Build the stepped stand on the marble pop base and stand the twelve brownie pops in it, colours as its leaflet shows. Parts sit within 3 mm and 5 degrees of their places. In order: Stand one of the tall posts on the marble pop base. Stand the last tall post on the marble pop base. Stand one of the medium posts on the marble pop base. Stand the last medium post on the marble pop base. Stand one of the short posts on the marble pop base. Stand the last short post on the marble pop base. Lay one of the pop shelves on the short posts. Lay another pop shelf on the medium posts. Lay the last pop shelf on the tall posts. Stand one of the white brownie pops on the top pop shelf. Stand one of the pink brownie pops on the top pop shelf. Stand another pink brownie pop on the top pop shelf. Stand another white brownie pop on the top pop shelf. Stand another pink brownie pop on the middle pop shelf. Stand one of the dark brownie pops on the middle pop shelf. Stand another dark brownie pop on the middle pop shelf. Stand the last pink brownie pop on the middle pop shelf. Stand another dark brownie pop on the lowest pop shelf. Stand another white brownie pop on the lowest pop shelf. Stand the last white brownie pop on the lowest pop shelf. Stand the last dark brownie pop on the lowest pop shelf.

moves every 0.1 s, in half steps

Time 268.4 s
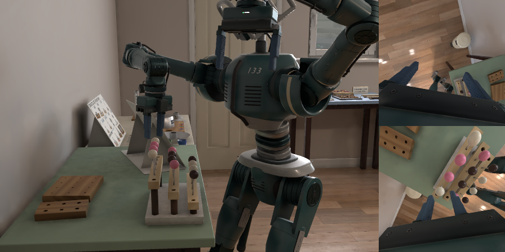C512 R470575572493600502568504573040e449514643 L529517480490598482412500547110e603492504

R489508565498498488500
R490538557497498490500
R493540535499500494500
R498524514
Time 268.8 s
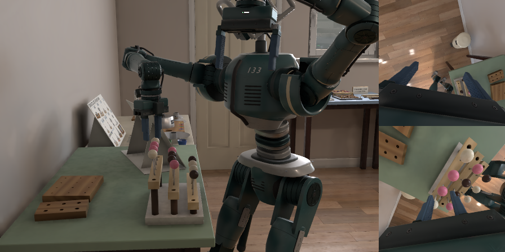C512 R468580584500600500568500573040e446518655 L528517480490598482412500547110e603491504

hold
hold
R500500500
R502500500500502500506
R508500501502514502500
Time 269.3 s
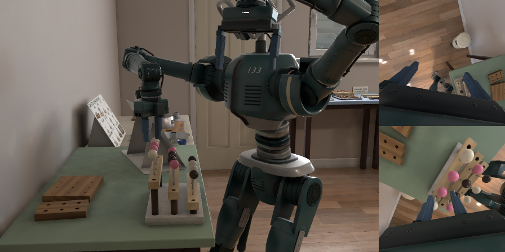C512 R469580584500600500568500573043e446518656 L529517480490598482411500547110e603491504

R518500501506528503500
R524500501507536505500
R524500501505538505500
R524500501506540503500
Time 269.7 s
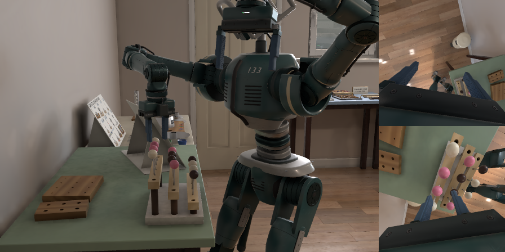C512 R472580584497600504581500558046e447516652 L529517480490598482411500547110e603491504

R524500501508538503500e508482475
R526500502508538503500e510480473
R526500502508538501500
R526500502508538501500
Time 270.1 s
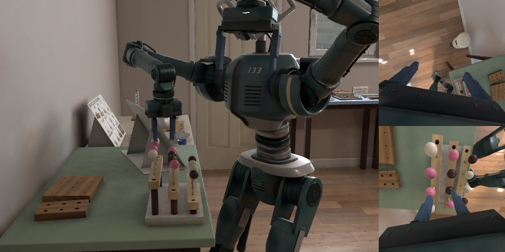C512 R478580585497599510595500530046e448513647 L529517480490598482411500547110e603492504

R524502501508538501500
R526510502508538501500
R524520501506536499500
R518536501504524499500
